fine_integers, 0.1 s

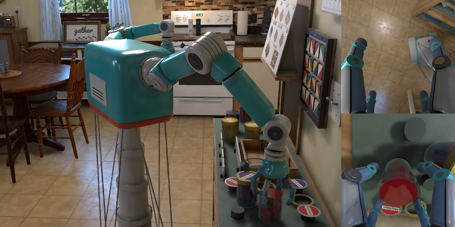R 125 -748 86, 0 1 -100, 91 42 1, 86, tips 0 -50 123, 50 0 123, 0 49 123, -49 0 123. L 390 341 256, 0 0 -100, 53 -85 0, 126, tips 0 73 123, 73 0 123, 0 -73 123, -73 0 123. Base. Camera -612 -1466 687, 46 83 -32, 87 -50 -2
12462,-74809,8577,-16959,-26391,-144,8593,0,-4987,12295,4954,0,12304,0,4946,12285,-4942,0,12279,38976,34122,25587,30208,8584,-44,12610,0,7272,12312,7280,0,12308,0,-7279,12308,-7280,0,12308,0,0,0

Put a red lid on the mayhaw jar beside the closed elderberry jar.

12518,-74817,11367,-16420,-26823,-159,8651,0,-4979,12299,4989,0,12302,0,4988,12283,-4984,0,12278,38962,34145,25591,30205,8583,-48,12610,0,7274,12311,7281,0,12307,0,-7281,12307,-7280,0,12308,0,-2,0
